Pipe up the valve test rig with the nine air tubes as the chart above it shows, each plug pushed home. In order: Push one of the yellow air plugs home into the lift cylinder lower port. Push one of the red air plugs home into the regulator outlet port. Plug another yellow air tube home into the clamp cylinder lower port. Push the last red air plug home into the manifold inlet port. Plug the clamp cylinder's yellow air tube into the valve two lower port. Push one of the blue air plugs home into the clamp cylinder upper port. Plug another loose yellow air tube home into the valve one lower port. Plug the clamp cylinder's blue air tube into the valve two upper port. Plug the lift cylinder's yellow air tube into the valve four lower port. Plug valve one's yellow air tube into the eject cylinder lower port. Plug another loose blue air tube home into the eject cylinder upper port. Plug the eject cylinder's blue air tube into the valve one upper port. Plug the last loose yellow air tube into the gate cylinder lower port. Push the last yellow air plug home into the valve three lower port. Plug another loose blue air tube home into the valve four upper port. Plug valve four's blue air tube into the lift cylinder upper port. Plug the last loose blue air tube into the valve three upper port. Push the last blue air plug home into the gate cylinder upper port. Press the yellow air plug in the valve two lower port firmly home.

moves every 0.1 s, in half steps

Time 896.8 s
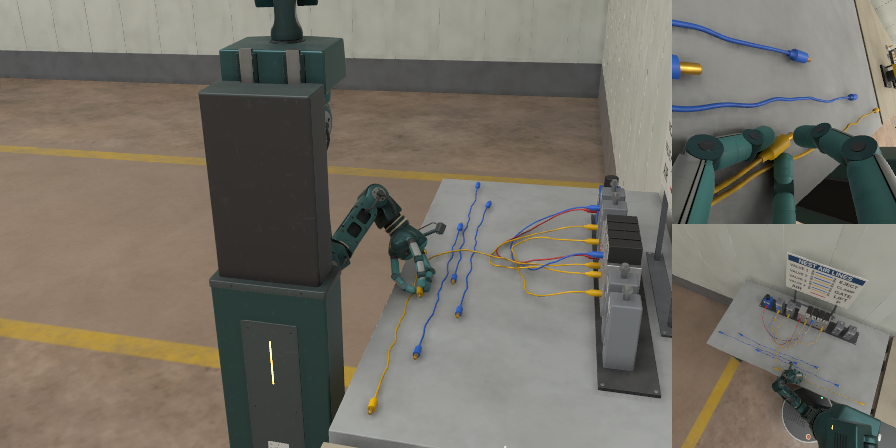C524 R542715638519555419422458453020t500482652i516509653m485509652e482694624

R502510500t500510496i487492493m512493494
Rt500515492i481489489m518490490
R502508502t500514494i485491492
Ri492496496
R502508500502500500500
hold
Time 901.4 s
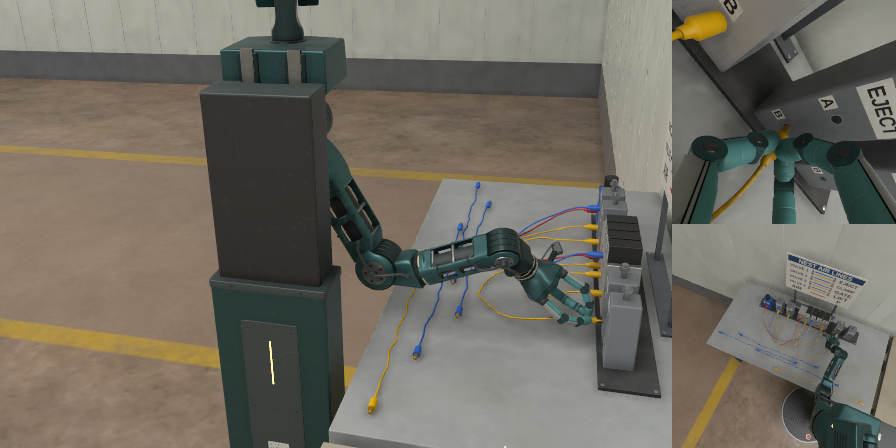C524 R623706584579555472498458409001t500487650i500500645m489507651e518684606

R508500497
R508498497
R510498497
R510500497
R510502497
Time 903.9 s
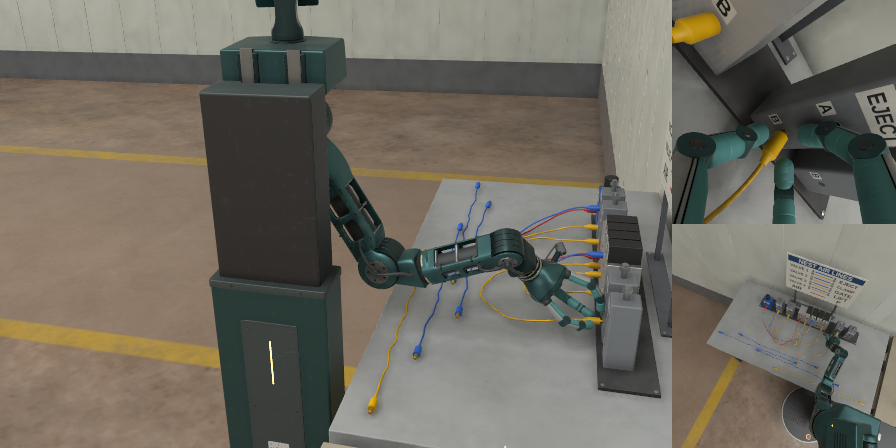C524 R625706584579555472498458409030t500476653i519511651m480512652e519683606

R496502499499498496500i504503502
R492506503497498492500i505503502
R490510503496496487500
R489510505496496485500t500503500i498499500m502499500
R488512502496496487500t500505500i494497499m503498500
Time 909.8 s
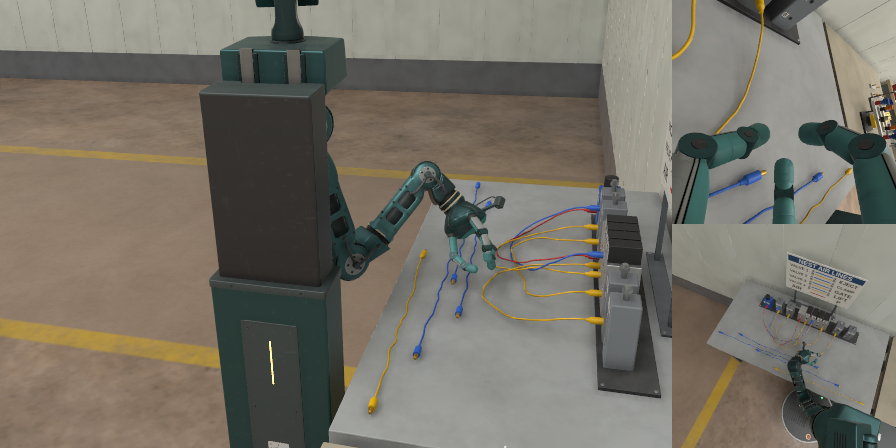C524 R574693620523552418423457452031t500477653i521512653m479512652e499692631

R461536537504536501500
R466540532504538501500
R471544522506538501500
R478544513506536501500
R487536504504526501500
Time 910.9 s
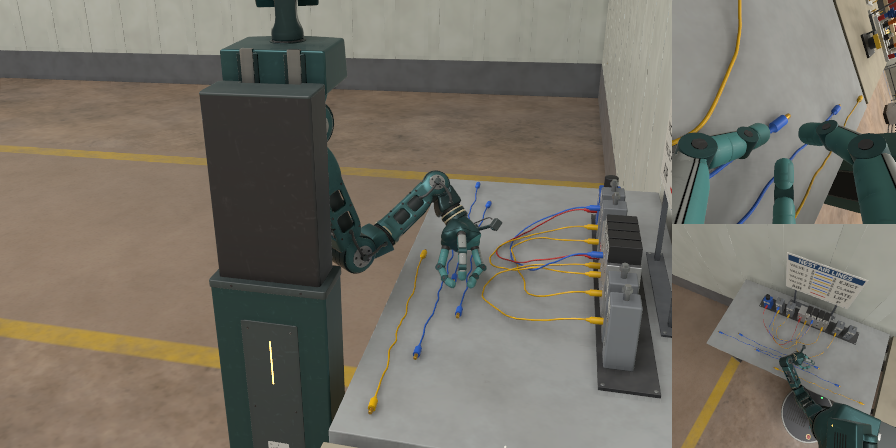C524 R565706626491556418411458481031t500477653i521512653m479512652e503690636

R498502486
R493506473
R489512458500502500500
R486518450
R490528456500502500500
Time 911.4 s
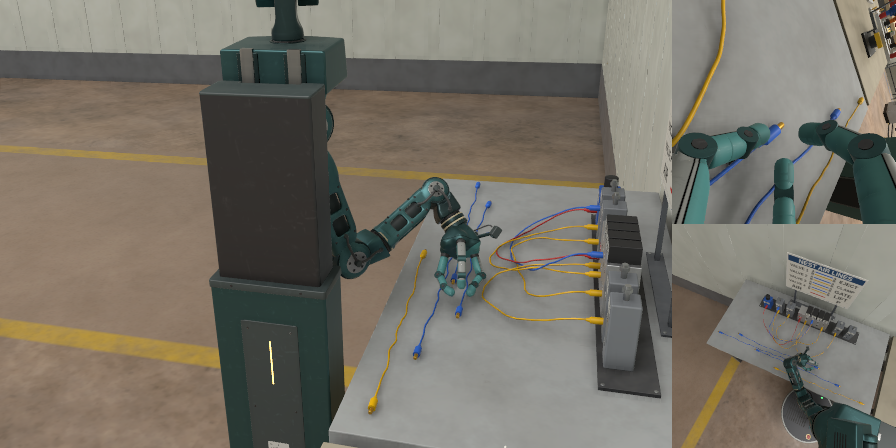C524 R563708620491556418411459482031t500477653i521512653m479512652e499692631

R494534471
R498532486
R499524496t500503500i497498500m502499500
R498516500t500509500i493496500m507496500
R500510502t500504500i497498500m503498500
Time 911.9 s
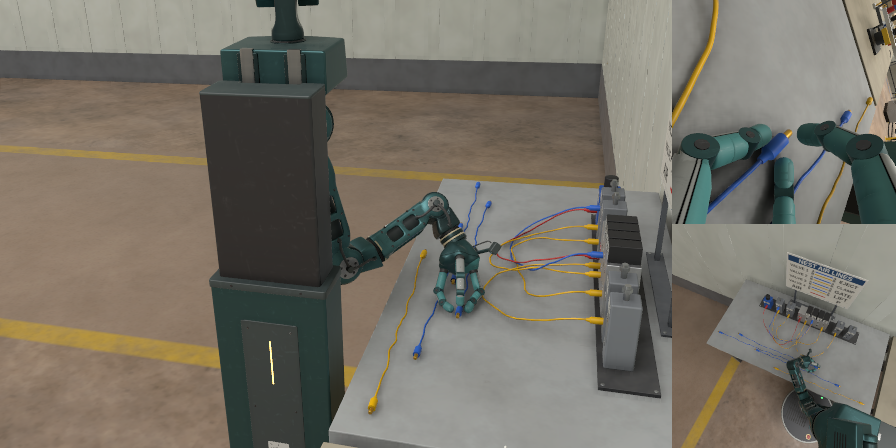C524 R562715614490556418411458482025t500480653i518511653m481511652e496693629

R500508502t500505498i493496497m507496497
R500508500t500502500i498499500m502499500
Rt500500501i496498501m499501501
R500506500t500498501i498499501
Rt500501500i498499499m501499500
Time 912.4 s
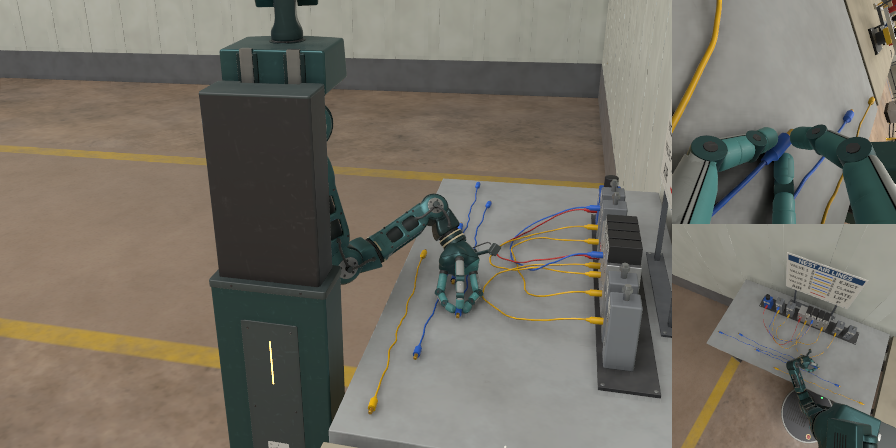C524 R562716614490556418411459482015t500485652i513507653m485508652e495693629

Rt500507497i492495495m508495496
Rt500513494i486492490m515491491
Rt500514493i485491490m517490490
Rt500514493m517490490
R500496500500496500500i492495495
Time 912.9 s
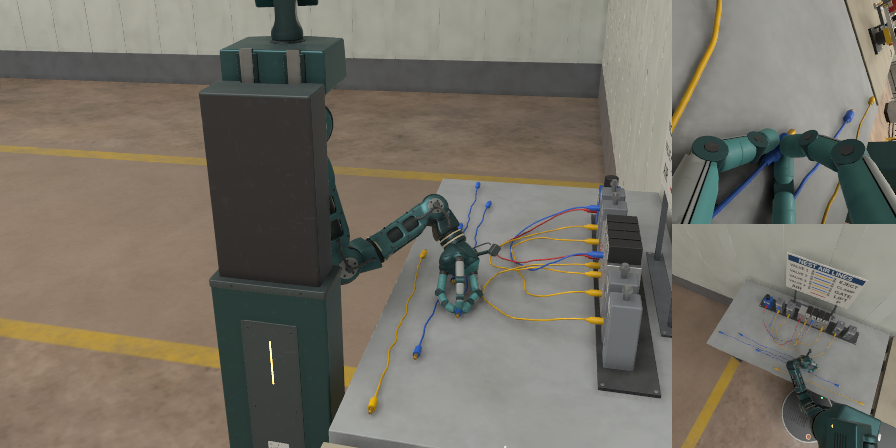C524 R562716614490556418411459482007t500486652i505503647m487508651e495693629

R500486498500492500500
R502468498500482500500t500512495i496497498m515491492
R504454497498472500500t500509496i499500500m512493494
R507446493498464500500m512492493
R514442488498462500500t500510495
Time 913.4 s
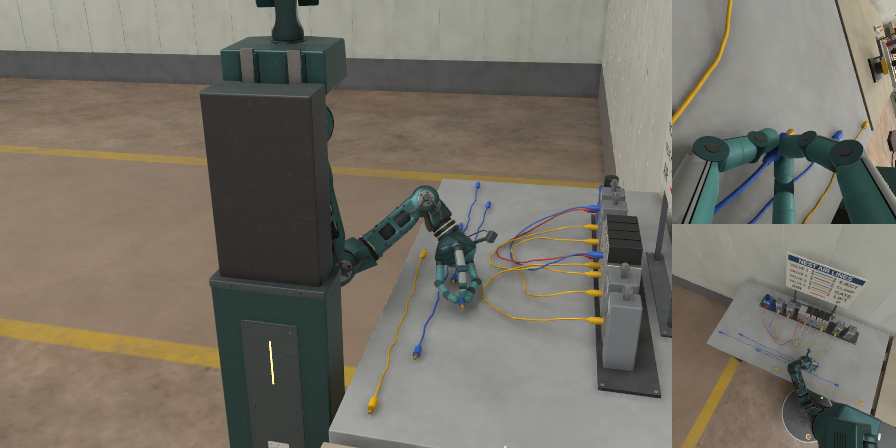C524 R563709614503555417415458469006t500486652i504502647m486508652e491694626

R522440483498462500500m512492493
R531440480498462500500
R542442475498460500500
R549446468498460500500
R557452463498462500500m512491493
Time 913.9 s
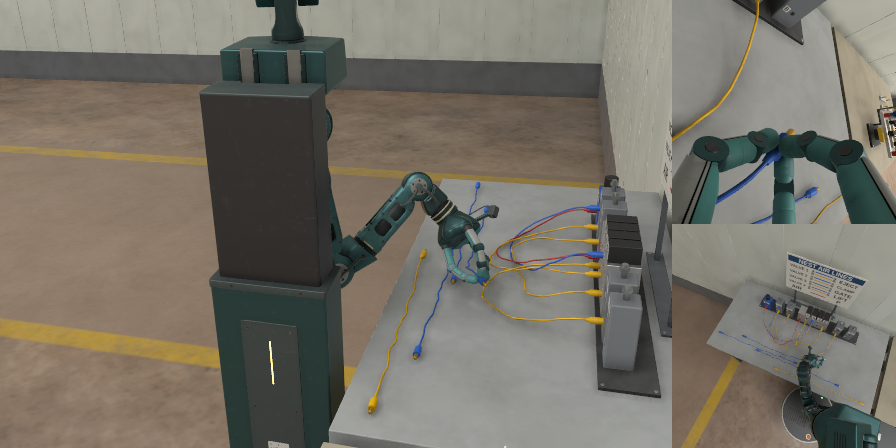C524 R573693608535554424433458439006t500486652i504502647m486508652e491694624

R566460460498462498500i499500500m512491493
R572470457498462498500i499500500m512491493
R574480455498460498500i499500500m512491493
R572492455498460500500m512491493
R570500457498460500500t500511494i497499499m514490492
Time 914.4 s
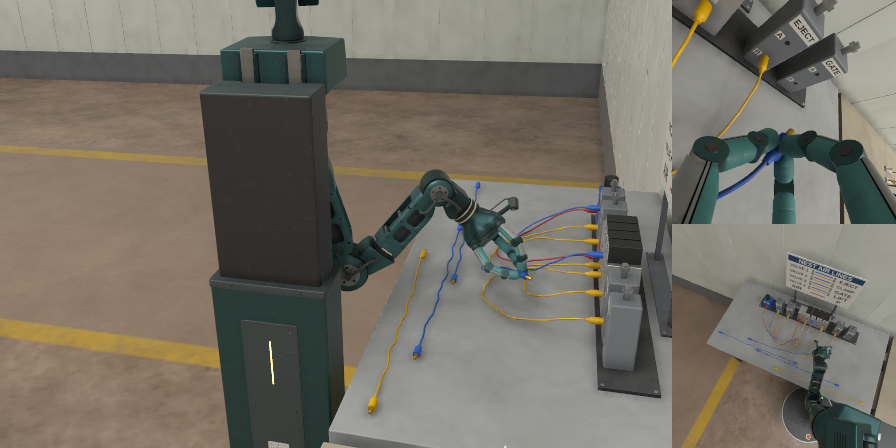C524 R592686597560553440457458420007t500486652i504502648m486508652e501692619

R568508460498460498500t499513493i495498497m516489490
R565512464498460498500t499514492i494497496m517488489
R560516469500462498500i494497496m517488488
R556520473500462498500i494497496m517487488
R552522474500460498500t499512494i497499499m515489491
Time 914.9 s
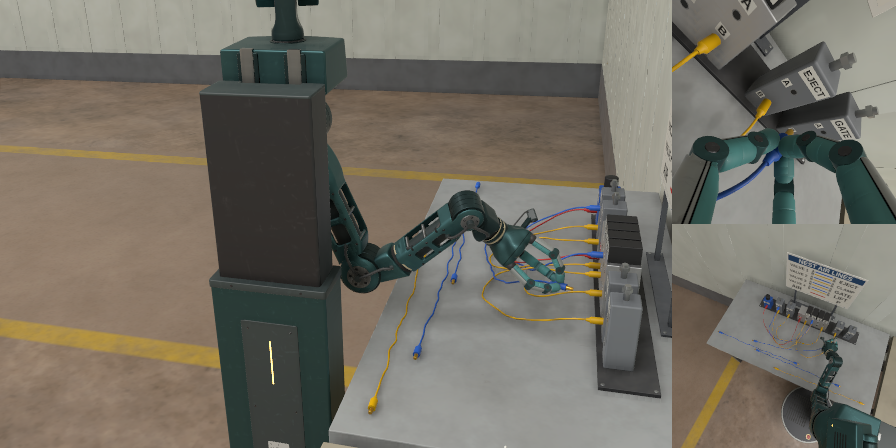C524 R609689589577552463486457411006t500486652i503502647m487508651e510689611

R547520478498462498500t499513493i495498497m516488489
R536516485498472500500t499514493i495498497m517487489
R523510491500484500500t499512494i497499499m514489491
R510504497t499510495i500501500m512490492
R502502498500498500500t499510495i500501500m512490492
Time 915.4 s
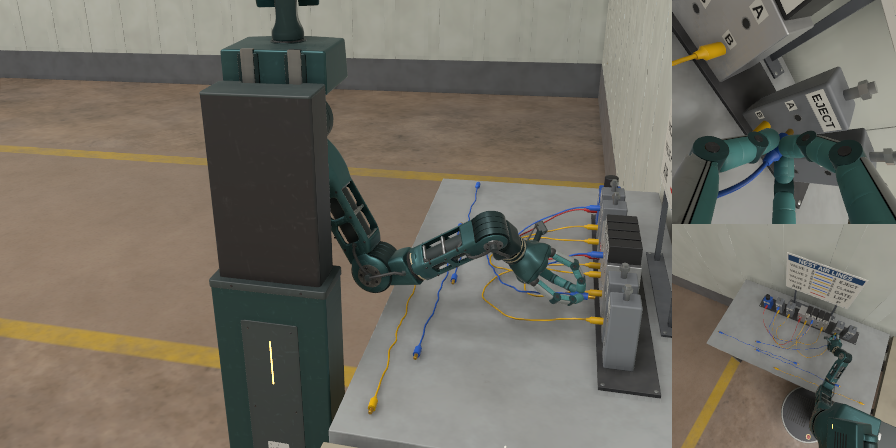C524 R618693586584551480505457410006t500486652i504502648m486508651e516685604

Rt499510495i500501500m512490492
Rt499510495i500501500m512490492
R502500500t499510495i500501500m512490492
R512500498500494502500t499510495i500501500m512490492
R521500495502490502500t499510495i500501501m512490492
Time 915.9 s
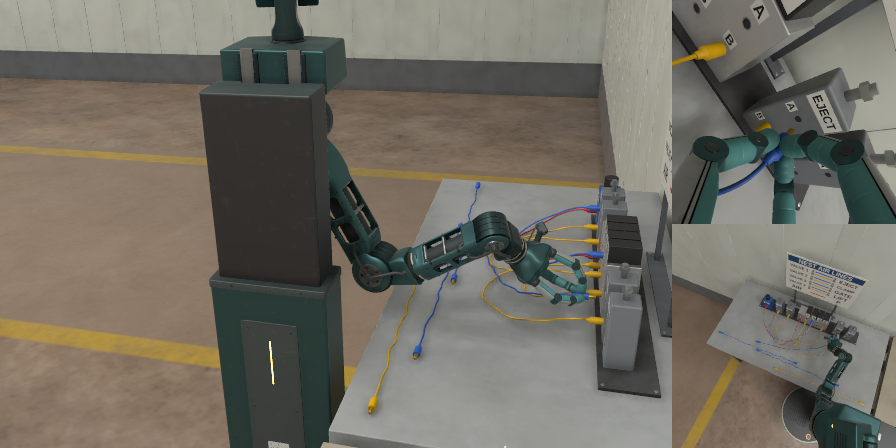C524 R618693586584551481506457410007t500486652i504503647m486508651e517684604

R521498495502492502500t499510495i500501501m512489492
R515500496t499510495i499501501m512489492
R512498498t499510495i499500500m512489492
R510500497t499510495i499500500m512489492
R510498497t499510495i499501499m512489492
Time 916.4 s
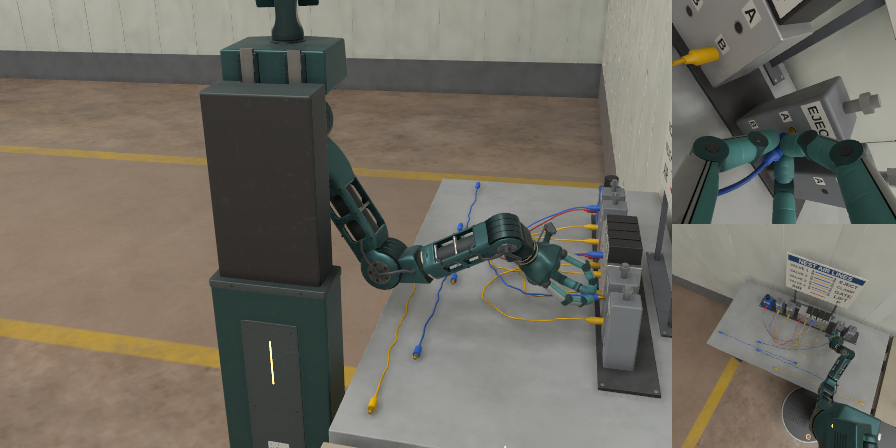C524 R623693585584552485510458410007t500486652i505503648m486508651e521682602

R508500497t499510495i499501499m512489492
R508500497t499510495i499501500m512489492
R508500497t499511494i498500499m513489491
R510498497t499512493i496499498m515488490
R510500497t499514493i494498497m516487489
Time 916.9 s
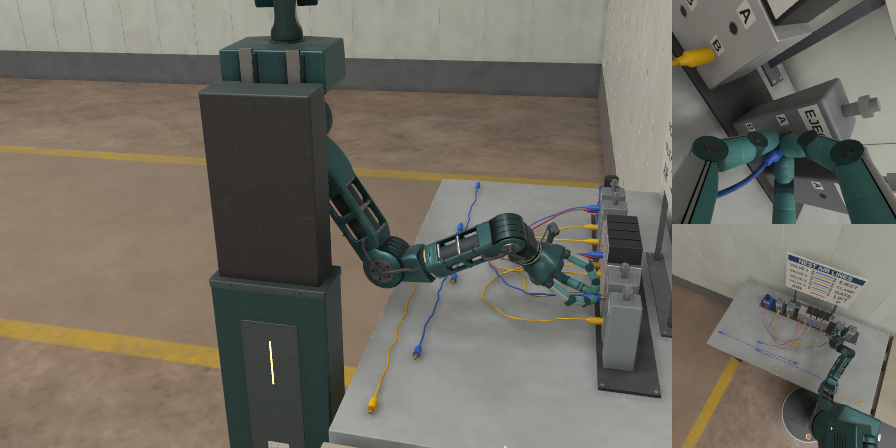C524 R624693584584552485511458410006t500486651i504502648m487508651e522681601

Rt499514493i494498497m516486489
Rt499514493i494498497m516486489
Rt499514493i495498497m516486489
Rt499515493i495498497m516486489
Rt499511495i496499498m512489492
Rt500504498i499500499m504496497
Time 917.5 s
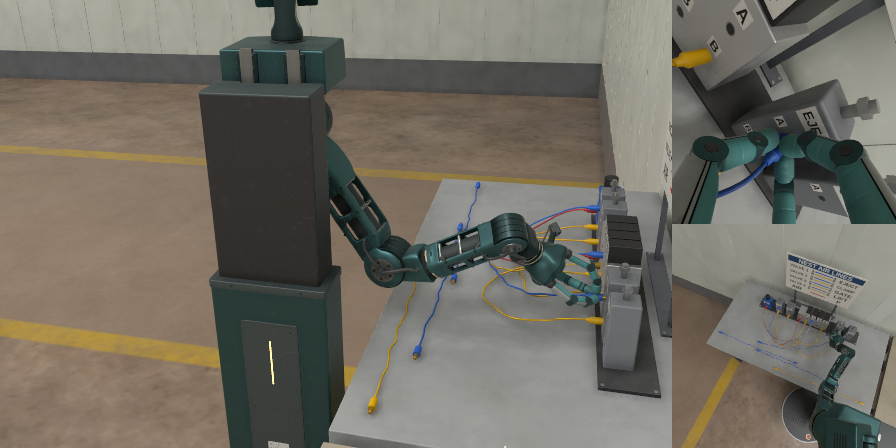C524 R625693584584552485510458410006t500486652i504502648m487508651e523680601

R500500500t500499500i501500500m500500501
Rm499500500
Rt500499500i502501501m499501500
Rt500498499i503502500m499501499
Rt500494499i507504501m496503499
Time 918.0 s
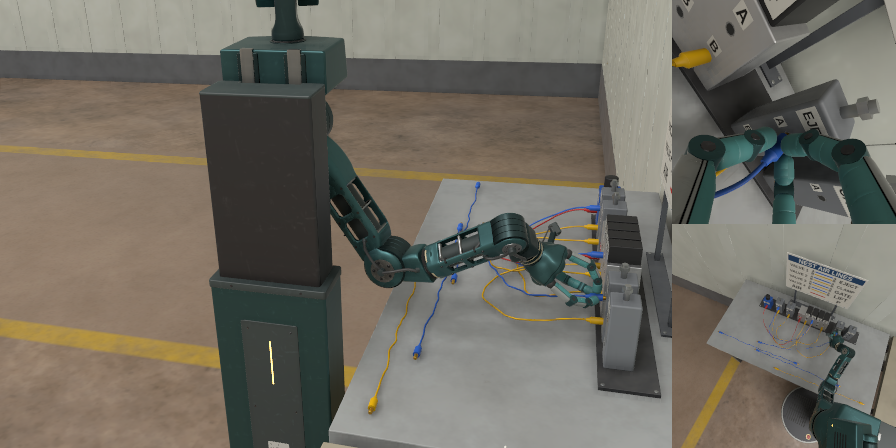C524 R625693584584552485510458410012t500483652i506504648m484509651e522681601

Rt500493500i511506503m494504500
Rt500495501i511506504m495503501
Ri509505503m498501501
R500500500i505503502
Ri503502501
hold
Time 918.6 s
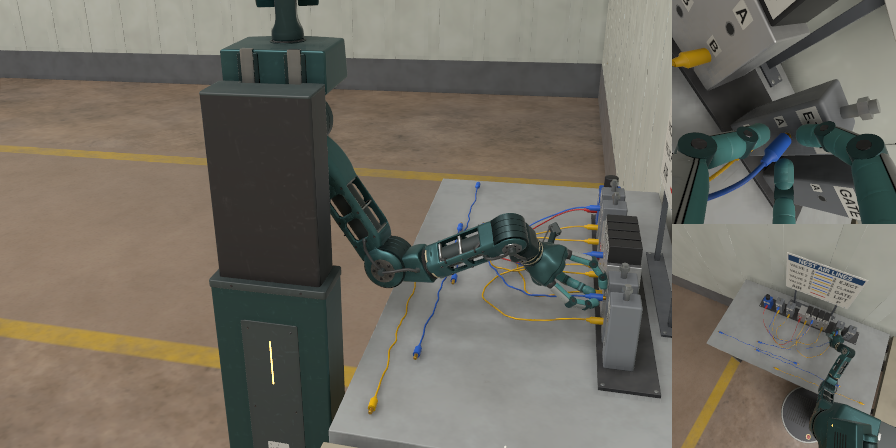C524 R625693584584552485510458410029t500477652i519511652m480512652e522681601

R500500500
hold
R500500500500500498500i502501501
R494504501499504494500
R487506504497508490500t500503500i499499501m501499501
R485510506497510490500t500505500i496498500m503498500
R485510506496512487500t500505500i495497500m504498500
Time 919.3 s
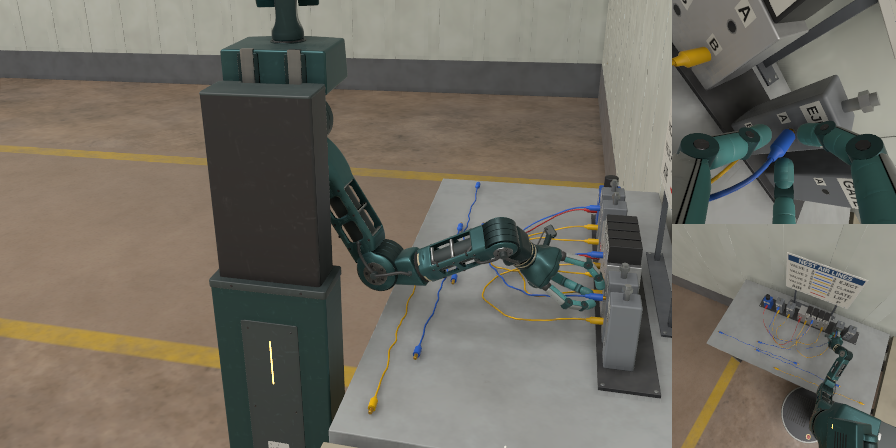C524 R623694585586547481504456410027t500479652i519511653m480511653e518684604

R487512504496512487500t500505500i495497500m504497500
R487512504497508490500t500505500i495497500m504498500
Rt500505500i495497500m504498500
R498502500500502498500t500505500i499499499m504498500
Rt500504500m504498500
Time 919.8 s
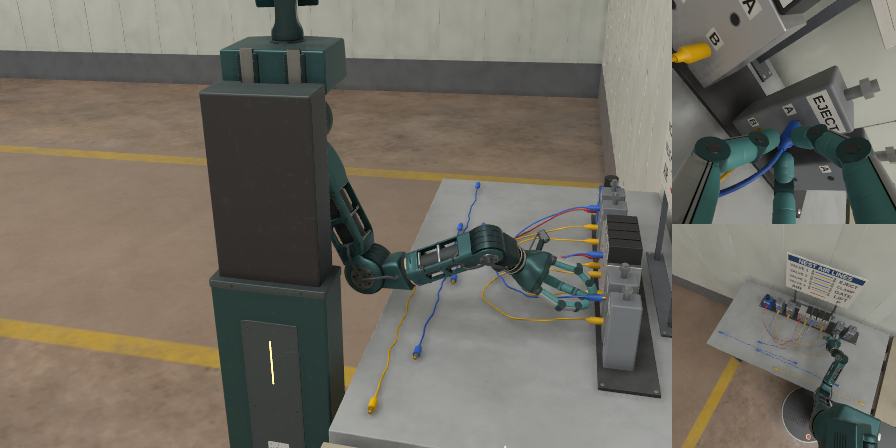C524 R621696585588540474495454411014t500487653i514508654m486508652e512687607

Rt500500499m504498500
Rt500499500m504497500
Rm504497500
Rt500501500i498499499m501499499
Rt500509496i488493494m510494493
Rt500516491i479488487m519489486
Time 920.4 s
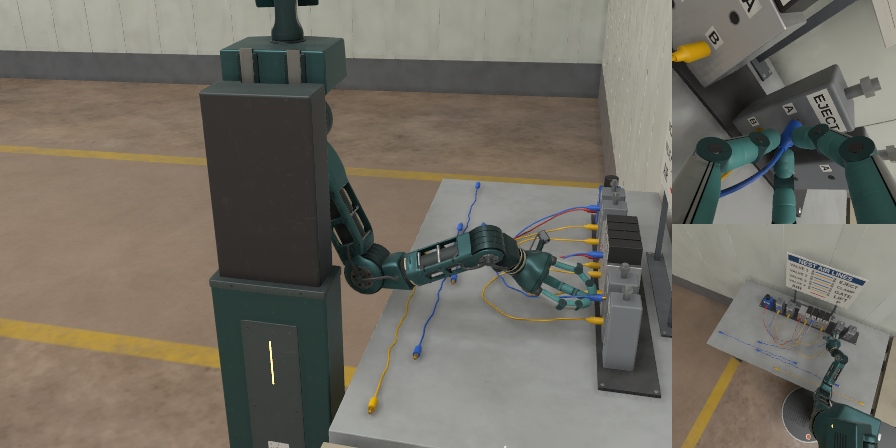C524 R621696585588540474495455411010t500488652i514508652m491505652e512687607

Rt500520488i473485482m525486481
Ri474485482
Rm523487483
Rm523487482
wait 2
R504500499
R508498497
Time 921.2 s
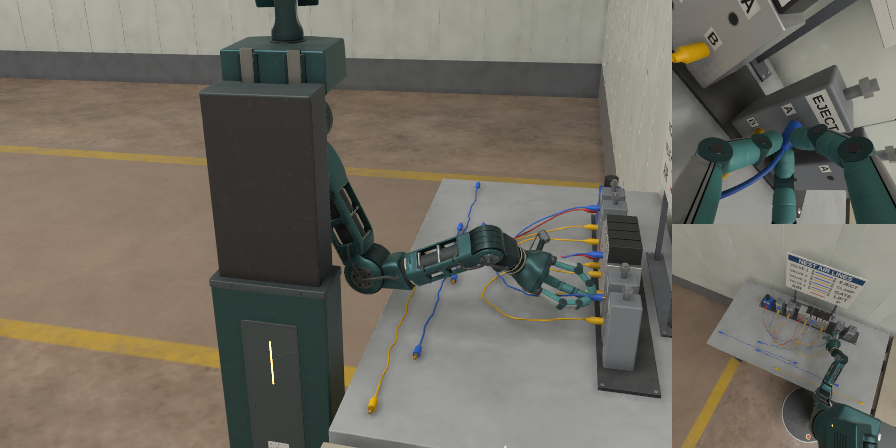C524 R621696585588540474495454411007t500490651i513508652m492504651e512687607

R517500494
R523500491
R528502489
R530502490
hold
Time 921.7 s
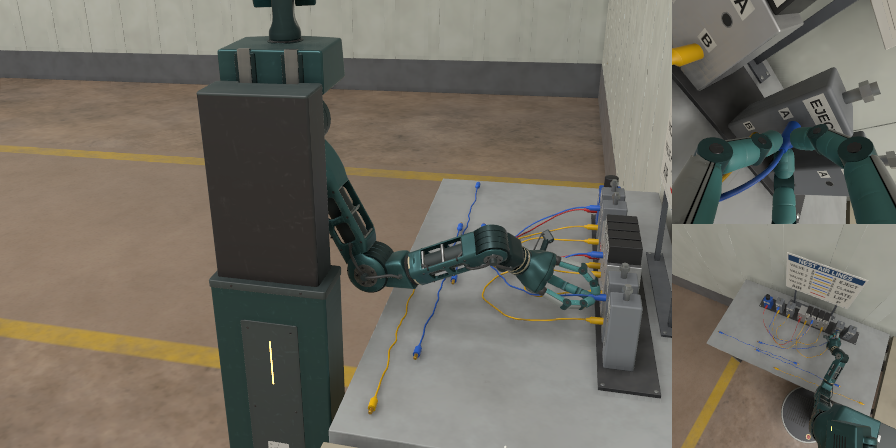C524 R623695584588541474495455411007t500490651i513508652m492505651e514686606

R519502494
R506500497
R496500501
R496500501
R496500501
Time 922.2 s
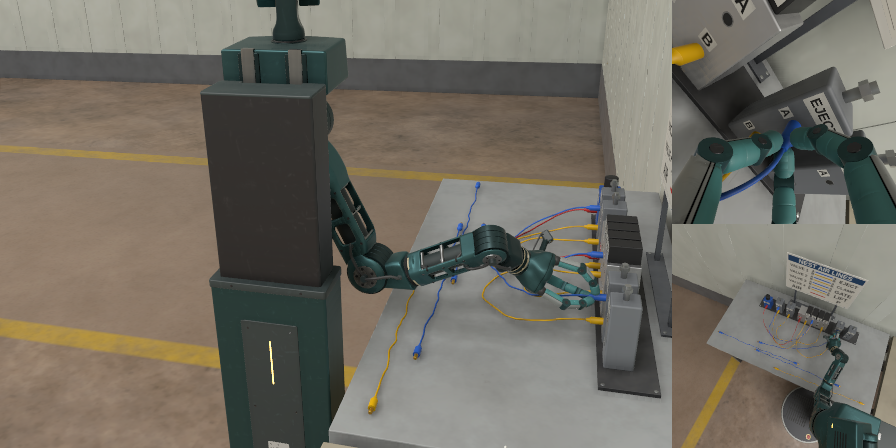C524 R623695584588540474495454411007t500490651i513508652m492504651e513687607

hold
hold
R498500500t500516490i477487484m520488485
R500500500t500505496i488493493m508495494
Rt500492500i502501499m493504500
R498498500t500488502i507504501m488507502
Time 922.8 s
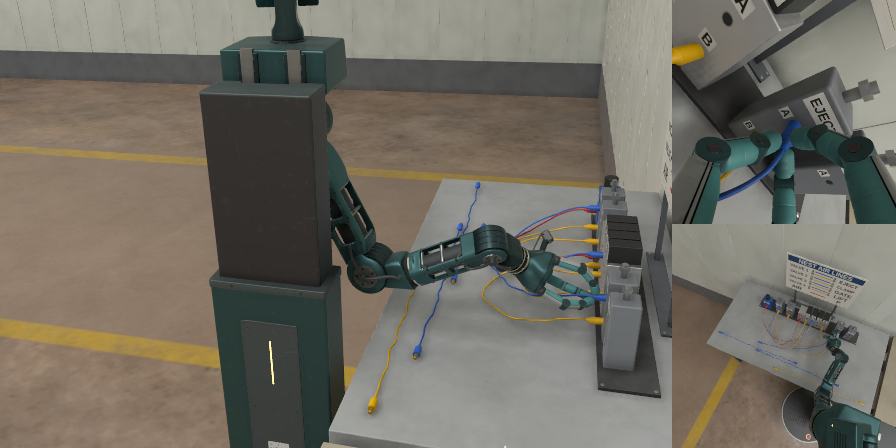C524 R623695584588540474495454411008t500489651i513508652m492505651e513686606

R492494503t500487502i508504501m487508502
R483488506t500492501m491505502
R468480510t500498500i502501500m497502500
R460472515500498500500
R457464533500488502500
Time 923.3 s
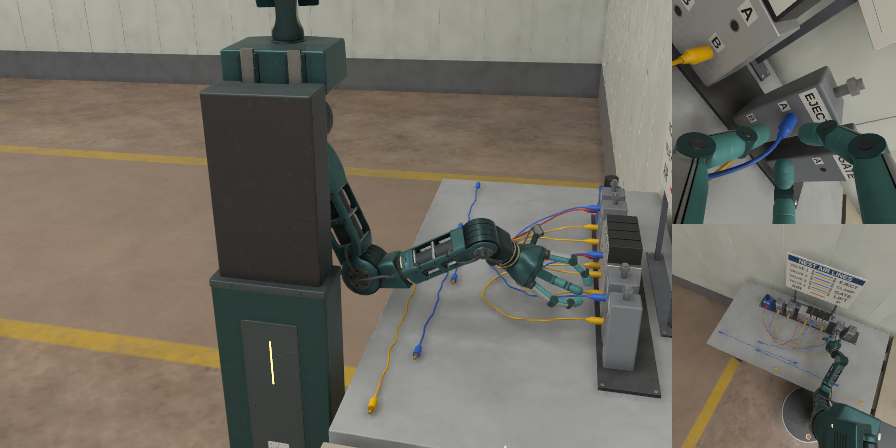C524 R617692586588541475495455411031t500476652i520512653m480512652e510688608

R465458554499476504500
R476466574499466504500
R486478589501460504500
R491488602501458504500
R490490608499460506500
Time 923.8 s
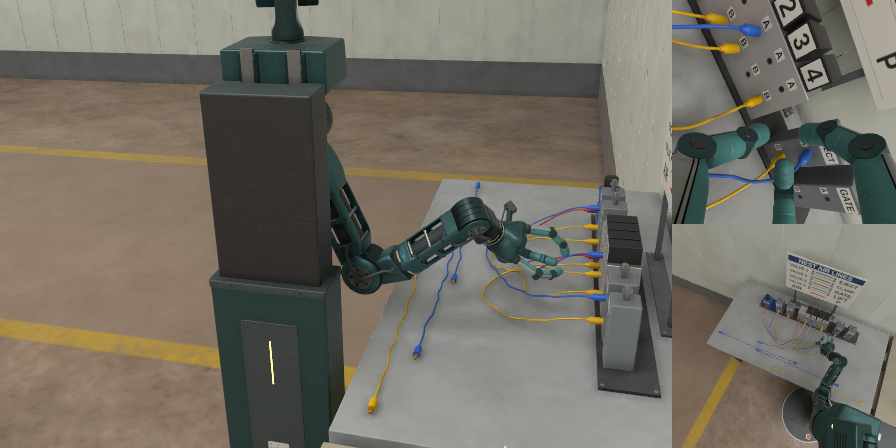C524 R611685604590543497519455413031t500477652i520512652m480512652e511688609

R486494611499462506500
R484496611499462504500
R482502611499464504500
R482504611499466504500
R479508612499466504500
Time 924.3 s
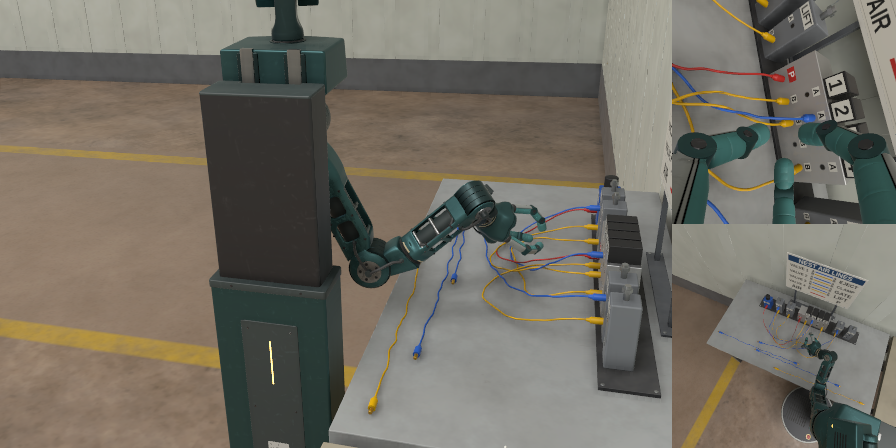C524 R606684633584547526548455425031t500477652i520512652m480512652e514687615

R477508612499466504500
R475512612499468504500
R476514610499468504500
R476516608498468502500
R476518608498466502500
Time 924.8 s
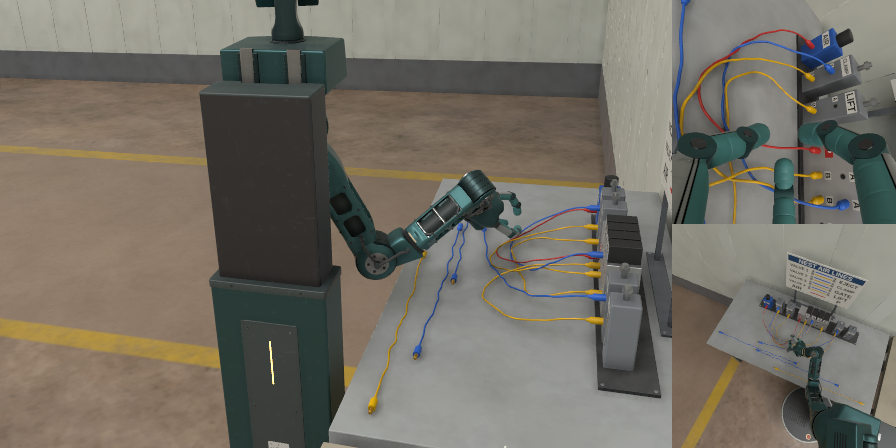C524 R599688666570550550571456444031t500477652i520512652m480512652e516686623

R476524608498464504500
R476526608498464504500
R478530604498462504500
R479534602498460504500
R482538592498460504500
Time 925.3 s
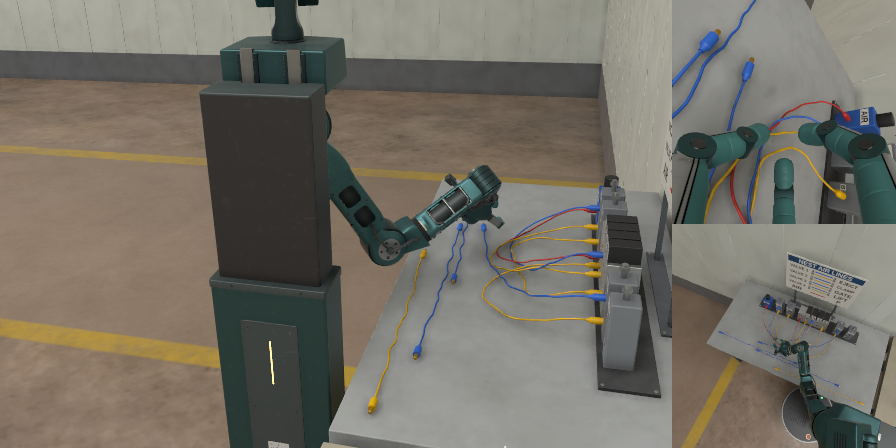C524 R593695694549554569586457472031t500477652i520512652m480512652e522682632

R485538583498462502500
R492536565498468502500
R496534550498474502500
R498528530498482502500
R500520518498490500500
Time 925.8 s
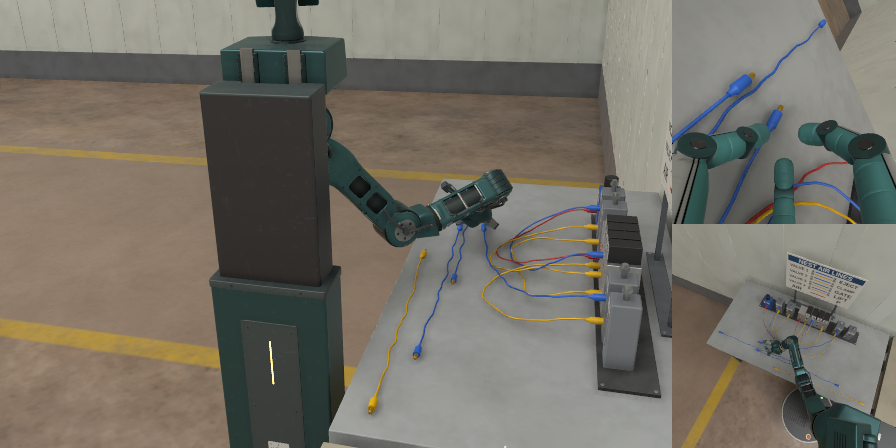C524 R590704710529555578591459496031t500477652i520512652m480512652e529676640

R499510508
hold
R500500498500500500500
R500500498
hold
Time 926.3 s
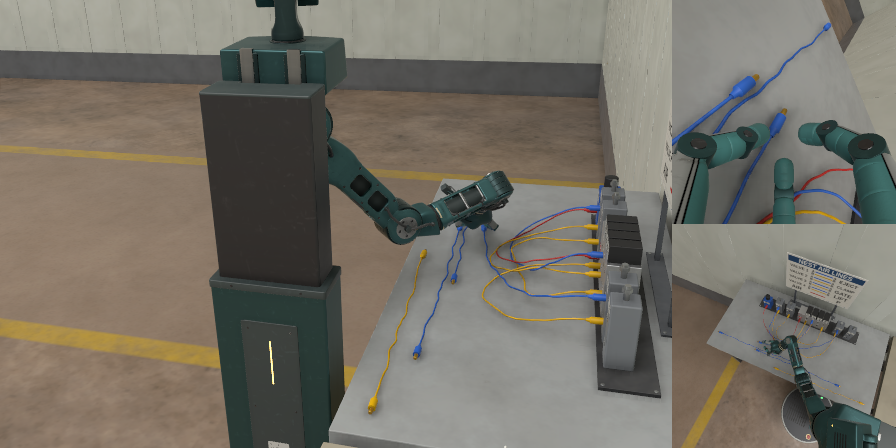C524 R590706712527556579591458498031t500477652i520512652m480512652e530675641

R502500502
R506502513
R513506526
R519512539500498500500
R524518547500496500500
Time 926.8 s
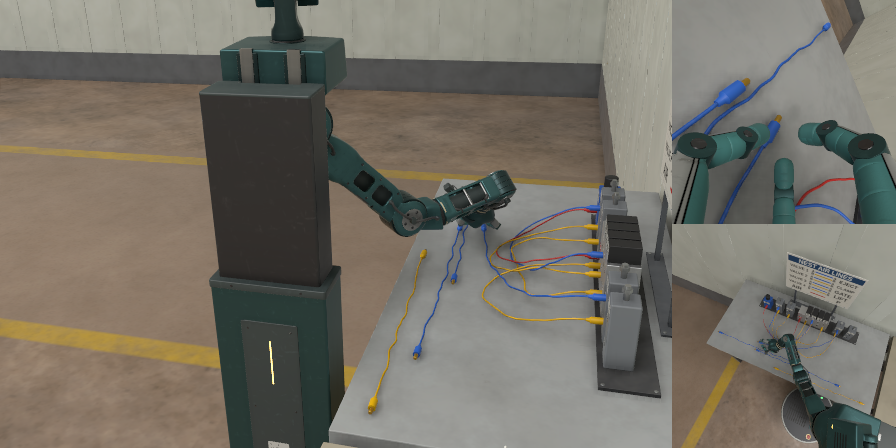C524 R593708718526556579591458499031t500477652i520512652m480512652e533671644

R521528539
R515534526
R506532513
R501522504t500503500i498499500m502499500
R498516500t500508500i493496500m506496500
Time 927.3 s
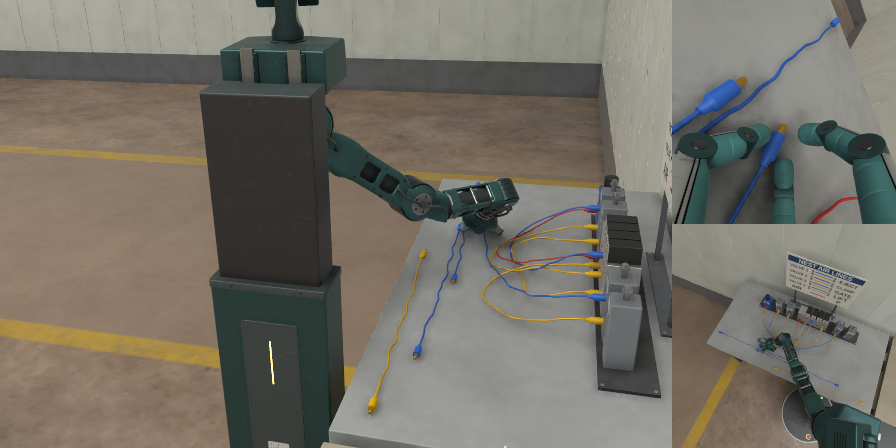C524 R595715723525556579591459500028t500478652i520511652m480511652e538664649

R500510498t500506500i495497500m505497500
R500508500t500504498i494496497m506497498
R500506500t500509496i488493494m512493495
R500508500t500511495i486492492m514492493
Rt500511495i487493493m514492492
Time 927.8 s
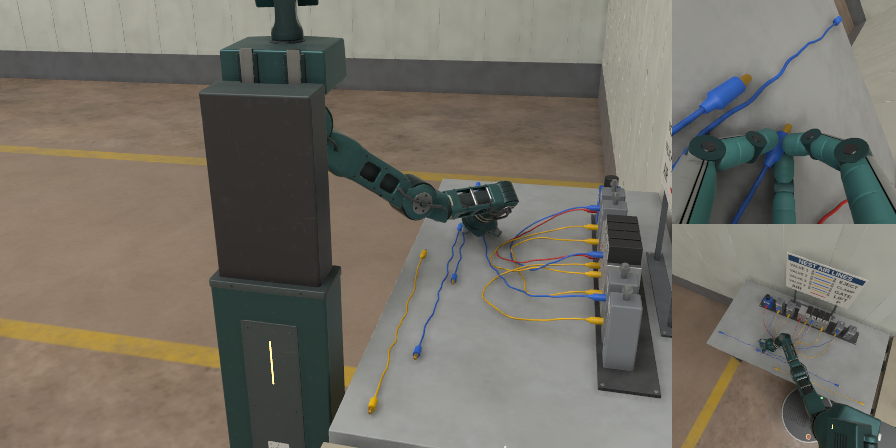C524 R595716723526555579591458500007t500485651i505503646m487508651e539664649

Rt500512494i491495495m515491491
R500506500
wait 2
R500498500
R500488498498504502500
R502470496500514500500t500510496i496497498m513492493
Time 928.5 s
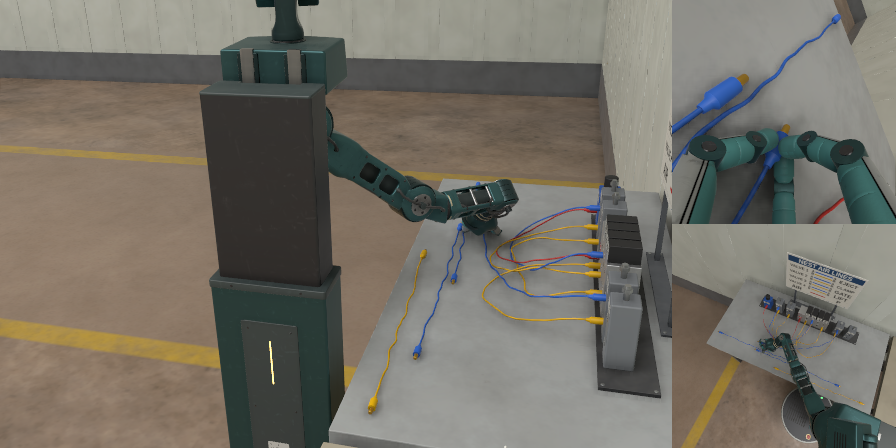C524 R596715722526556579591459499006t500485651i503502646m487508651e538665648

R501456490500524500500t500508497i500499500m510494495
R502448482502532500500t500509496i499499499m511493494
R506442472502536498500t500508496i499499499m510493494
R511442463502538498500t500510495i497498498m512492493
R514446453502536498500t500511494i496497497m513491492
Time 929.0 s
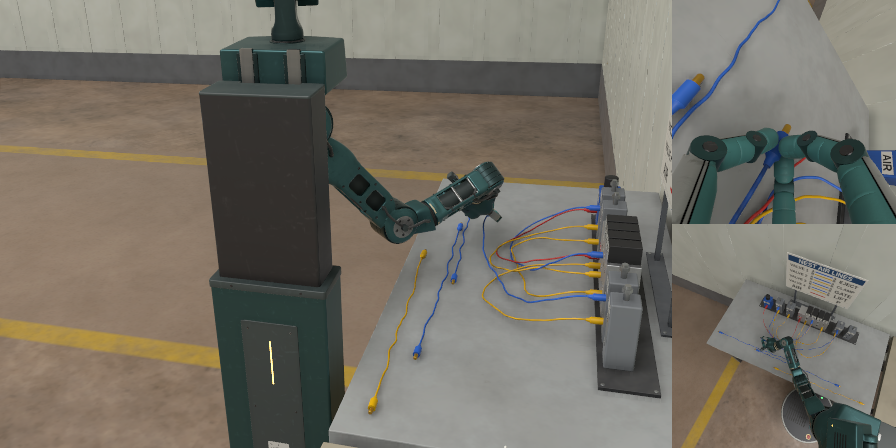C524 R598701715550555567586458471006t500485652i504502646m487508651e528676644

R519450446502536498500t500513494i494496496m515490491
R522454436502538498500i494496496m515490491
R525458429502538498500t500510495i497497498m512491493
R526462423500538498500t500508496i500499500m510493495
R531468417500538500500i500499500m509493495
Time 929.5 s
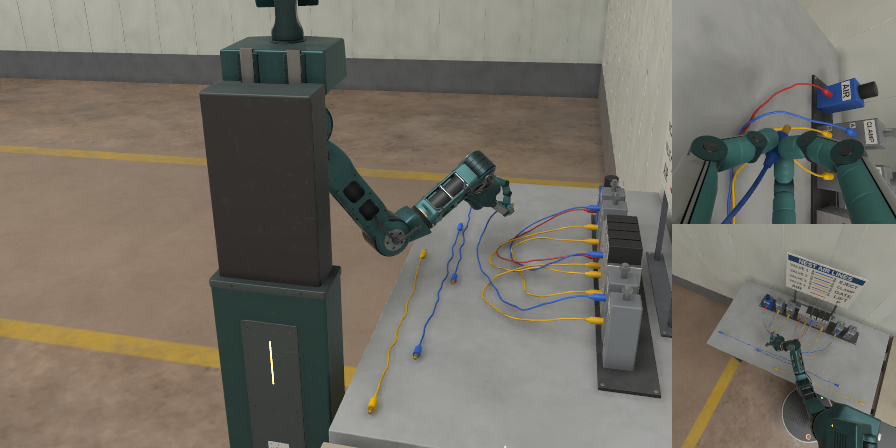C524 R605689697570554547571458444006t500485652i503502646m487508651e523681638

R533474416500536498500i499498499m511492494
R536482412500536498500i499499499m510492494
R536488410500538498500i499499499m510492494
R536492412500538498500m510492494
R537496416500538498500i499499499m509492494
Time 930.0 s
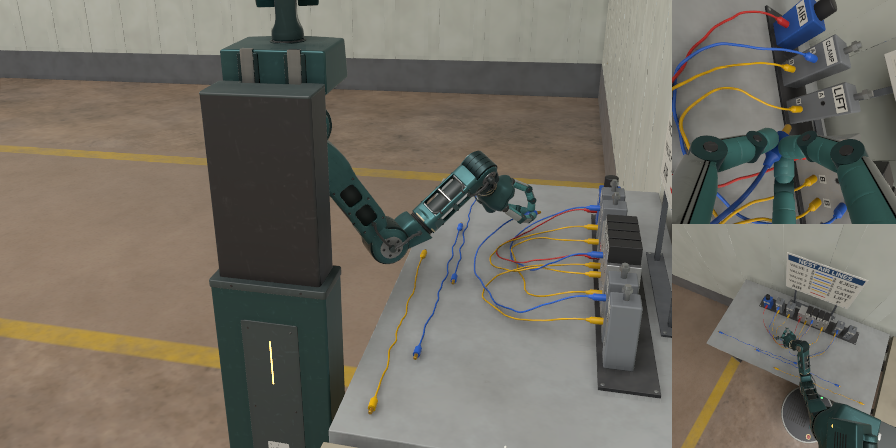C524 R615686673582553522548457423006t500485652i503502646m487508651e522682632

R539502420500538498500i499499499m509492494
R538506424500538498500i499499499m509492494
R537512430500538498500i499499499m509492494
R538514436500538498500i499498499m509492494
R541516445498536498500i498498499m510491494
